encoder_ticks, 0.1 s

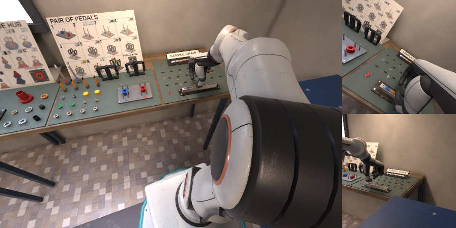R joints 34 -14 121 16 48 -56, 504 -198 50, 4 4 -100, 99 -11 4, 5, tips 24 47 155, 25 86 157, 9 62 105, -14 57 93, -30 55 84. Torso joints 251. Base. Camera 11 109 510, 59 -21 -78, -36 -93 -1
2432,1893,3420,2228,2595,1415,5,24,47,155,25,86,157,9,62,105,-14,57,93,-30,55,84,251,0,0,2048

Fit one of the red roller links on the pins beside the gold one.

2416,1907,3407,2260,2639,1311,7,24,46,155,25,88,157,8,61,105,-14,57,93,-30,55,84,251,0,0,2048
